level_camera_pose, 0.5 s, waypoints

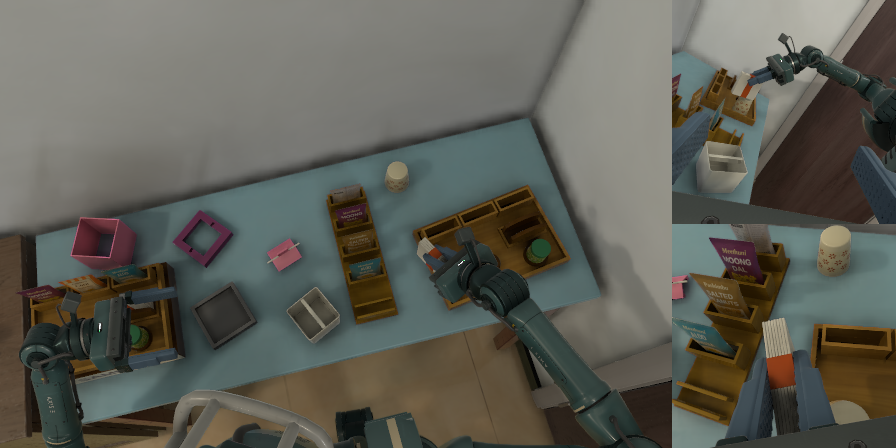R 111 1080 342, -45 71 54, 77 0 64, 16. L -351 948 192, 98 7 19, 20 -32 -93, 110. Base. Camera 1236, -7 93 36, 100 7 0
R528770336455571554577500564016 L412737298598507519520468407110 B500500500

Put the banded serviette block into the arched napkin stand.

R547772345500572570600499501014
